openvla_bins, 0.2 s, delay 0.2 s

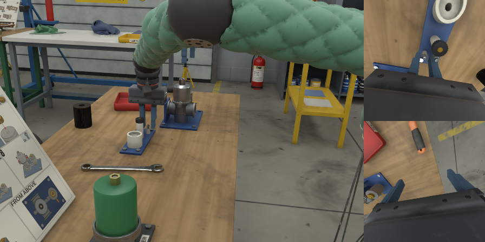R 27 -268 1543, -2 93 36, 30 -34 89, 110. L -106 9 1156, -2 93 36, -99 -8 14, 21. Camera 467, 2 -93 -36

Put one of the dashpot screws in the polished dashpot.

128 128 128 128 128 128 255 128 128 128 128 128 128 8
